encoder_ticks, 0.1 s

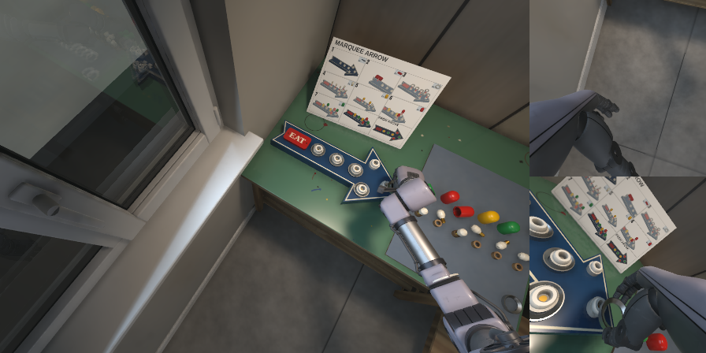R joints -14 28 87 -8 -52 48, 369 -535 897, -11 -15 -98, 81 -59 0, 48, tips 15 15 124, 23 77 125, 5 78 125, -12 43 56, -28 40 51. L joints -34 0 51 6 -32 0, -167 256 660, -79 -9 -61, -61 -3 79, 96, tips 15 12 123, 26 -105 124, 5 -106 125, -16 -106 122, -40 -102 103. Torso joints 646. Base. Camera 214 -15 1733, 35 -10 -93, -27 -96 0
1894,2367,3042,1962,1451,2595,48,15,15,124,23,77,125,5,78,125,-12,43,56,-28,40,51,1656,2049,2625,2116,1687,2045,96,15,12,123,26,-105,124,5,-106,125,-16,-106,122,-40,-102,103,646,0,0,2048

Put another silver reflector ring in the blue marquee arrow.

1929,2340,3012,1947,1465,2547,33,18,42,118,22,64,122,5,63,121,-12,43,56,-27,39,51,1656,2048,2624,2117,1688,2044,96,15,12,123,26,-105,124,5,-106,125,-16,-106,122,-40,-102,103,646,0,0,2048
